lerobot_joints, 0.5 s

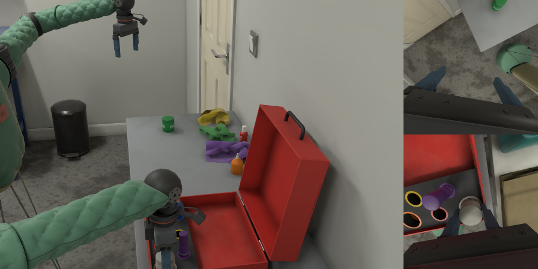R joints 73 84 -79 120 -95 85 -144, 593 -514 60, 0 0 -100, 0 -100 0, 45. L joints 101 89 -82 122 100 -106 -5, 538 541 284, 0 0 -100, -64 -77 0, 110. Torso joints 608. Base. Camera 532 -1376 831, 15 88 -45, 99 -17 1
{"right_j1.pos": 72.8, "right_j2.pos": 83.8, "right_j3.pos": -79.5, "right_j4.pos": 119.7, "right_j5.pos": -95.1, "right_j6.pos": 85.0, "right_j7.pos": -144.0, "right_grip.pos": 41, "left_j1.pos": 100.7, "left_j2.pos": 88.6, "left_j3.pos": -81.7, "left_j4.pos": 121.8, "left_j5.pos": 100.4, "left_j6.pos": -105.8, "left_j7.pos": -5.3, "left_grip.pos": 100, "t1.pos": 607.5, "forward.pos": 0.0, "left.pos": 0.0, "turn_left.pos": 0.0}

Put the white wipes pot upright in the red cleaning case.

{"right_j1.pos": 72.7, "right_j2.pos": 83.7, "right_j3.pos": -79.6, "right_j4.pos": 119.7, "right_j5.pos": -95.2, "right_j6.pos": 84.9, "right_j7.pos": -143.9, "right_grip.pos": 54, "left_j1.pos": 100.7, "left_j2.pos": 88.6, "left_j3.pos": -81.7, "left_j4.pos": 121.7, "left_j5.pos": 100.4, "left_j6.pos": -105.8, "left_j7.pos": -5.3, "left_grip.pos": 100, "t1.pos": 607.2, "forward.pos": 0.0, "left.pos": 0.0, "turn_left.pos": 0.0}
